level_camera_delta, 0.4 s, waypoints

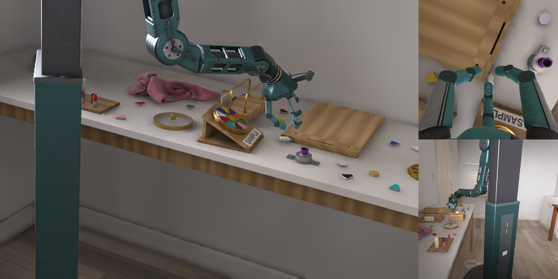R 301 698 1884, 42 91 4, -47 25 -85, 32, tips 0 -24 153, 21 12 152, -21 12 152. Base. Camera 761, 3 38 92, 100 -9 0

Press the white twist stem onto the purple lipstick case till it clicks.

R500514500500500500501t500501500i500500500m500500500 B500500500
